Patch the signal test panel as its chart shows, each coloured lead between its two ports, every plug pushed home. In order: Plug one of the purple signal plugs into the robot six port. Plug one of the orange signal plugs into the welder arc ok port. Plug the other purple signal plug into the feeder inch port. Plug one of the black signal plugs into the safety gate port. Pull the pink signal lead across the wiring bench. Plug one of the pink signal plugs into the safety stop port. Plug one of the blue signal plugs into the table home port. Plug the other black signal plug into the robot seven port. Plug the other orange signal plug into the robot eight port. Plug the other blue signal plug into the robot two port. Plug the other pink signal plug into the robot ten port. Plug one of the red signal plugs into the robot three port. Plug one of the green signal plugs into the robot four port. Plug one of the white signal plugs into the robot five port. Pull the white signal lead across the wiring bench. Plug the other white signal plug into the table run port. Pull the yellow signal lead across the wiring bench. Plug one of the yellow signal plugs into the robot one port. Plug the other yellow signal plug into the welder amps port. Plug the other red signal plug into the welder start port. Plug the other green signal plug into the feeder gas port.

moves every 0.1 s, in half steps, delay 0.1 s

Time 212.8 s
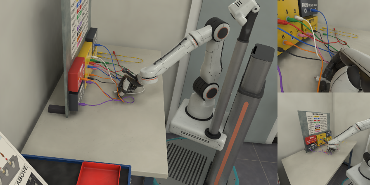C534 R494733594450586499498500600000t525551655i526582657m509562605r486557594l469555584e612625596

R510490503t501512494i502487493m500500495r500500496l501501496
R521478503t501510495i502489494m500500495r500500496l501501496
R543472503t500507497i501493497m500500496r500500496l501501496
R560470505t500505498i501495498m500500496r500501496l501501497
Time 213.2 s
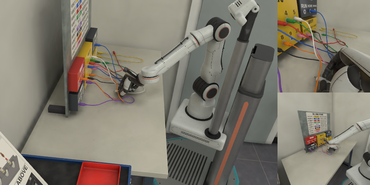C534 R497731594450586499498500600000t525552653i526580655m509562600r486557589l470556580e615625597

R548448512503502499500t500506498i501494498m500500496r500501496l500501497
R524422519507504499500t501507497i501493497m500500496r500501496l500501497
R504406524510504498500t501509496i501491496m500500496r500501496l500501497
R486402529510504498500t502510495i502490494m500501496r499501496l500501497
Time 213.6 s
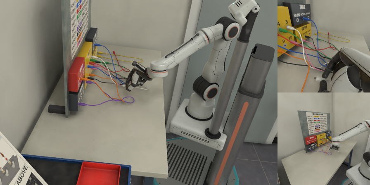C534 R506719596450586502499497600000t525552654i526580656m509562594r486558584l470558576e628625603

R473404533510506498500t502512494i502489494r499501497
R467412540512506499500t502513493i503487493m500502498r499502498l500501499
R459422551512506499500t502513494
R451436563512504499500t501514494r500502499
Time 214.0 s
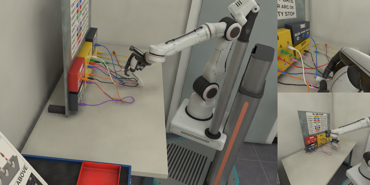C534 R502699603451587510502490599000t525552654i526580656m509563590r486560580l469559573e629625604

R444450573512504499500
R440462577513506502500
R439476579513506502500
R438484581511504501500
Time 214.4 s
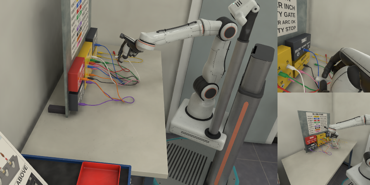C534 R491688619453587517505483598000t525553654i527580656m509564589r486561580l469560572e622625600

R437488583511504501500
R438492581510504503500
R440506569510504503500t502514493
R444520555
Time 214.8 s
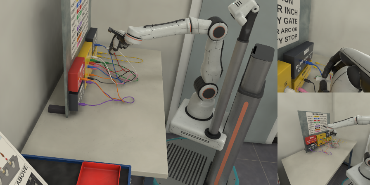C534 R477685637455586524507477597000t525553654i527580656m509564589r486561580l469560572e610625598

R457528533505502503500
R473528514
R486516502
R497504501t502510495i500491496m500500499l500500499
